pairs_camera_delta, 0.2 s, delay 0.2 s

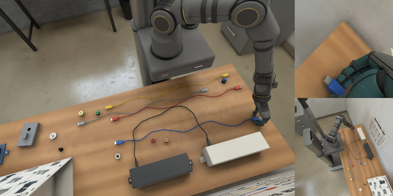R 512 96 767, 8 48 87, 15 86 -49, 22, tips 13 22 104, 18 57 105, 4 56 105. Base. Camera 769, -8 -48 -87

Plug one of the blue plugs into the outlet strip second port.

position x=+0 y=+0 z=+0 grip=-12 thumb thumb_x=+0 thumb_y=+6 thumb_z=+0 index index_x=+0 index_y=-7 index_z=+0 middle middle_x=+0 middle_y=-7 middle_z=+0 | base forward=+0 left=+0 turn_left=+0.0
